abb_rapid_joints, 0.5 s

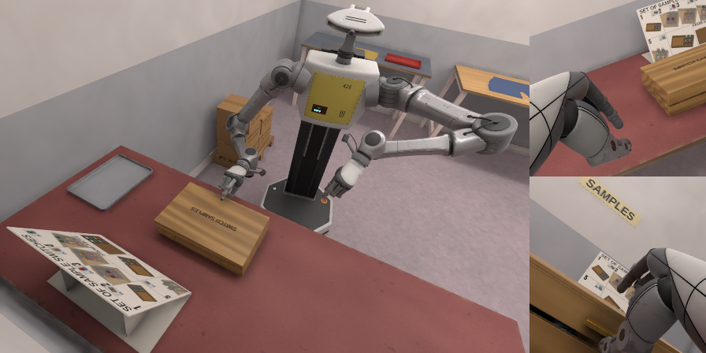R joints -2 36 -25 110 -59 -42 89, 606 -327 100, 80 -16 -58, 57 -11 81, 47, tips 11 7 133, 16 92 136, 7 47 80, -11 44 71. L joints 87 61 -104 138 18 -54 121, 538 38 202, 6 -36 -93, -97 20 -14, 7, tips 16 -34 134, 17 -68 135, 7 -47 80, -11 -43 71. Torso joints 716. Base. Camera 1169 -109 847, -69 -10 -71, -23 97 10
T_ROB_R: MoveAbsJ [-1.9,36.0,-24.7,110.5,-59.3,-42.1,89.4], vmax, fine, tool0;
T_ROB_R: g_MoveTo 46.8;
T_ROB_R: Set_thumb [11.4,6.6,133.3];
T_ROB_R: Set_index [16.1,92.1,135.6];
T_ROB_R: Set_middle [6.9,47.2,80.2];
T_ROB_R: Set_ring [-10.9,43.8,71.2];
T_ROB_L: MoveAbsJ [87.1,60.9,-103.6,138.1,18.3,-53.8,121.4], vmax, fine, tool0;
T_ROB_L: g_MoveTo 7.3;
T_ROB_L: Set_thumb [15.9,-34.1,133.9];
T_ROB_L: Set_index [16.7,-67.5,135.1];
T_ROB_L: Set_middle [7.1,-47.5,80.4];
T_ROB_L: Set_ring [-10.6,-43.1,71.4];
Set_torso [716.1];
Set_base [0.0,0.0,0.0];

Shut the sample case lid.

T_ROB_R: MoveAbsJ [-2.4,35.2,-24.3,109.0,-61.9,-40.9,91.6], vmax, fine, tool0;
T_ROB_R: g_MoveTo 41.2;
T_ROB_R: Set_thumb [12.6,12.3,134.0];
T_ROB_R: Set_index [16.1,92.3,135.6];
T_ROB_R: Set_middle [6.9,47.2,79.6];
T_ROB_R: Set_ring [-10.9,43.8,71.3];
T_ROB_L: Set_thumb [15.5,-34.2,133.9];
T_ROB_L: Set_index [16.4,-68.3,135.0];
T_ROB_L: Set_middle [7.1,-47.5,80.5];
T_ROB_L: Set_ring [-10.6,-43.6,70.8];
Set_base [-0.1,0.0,0.0];
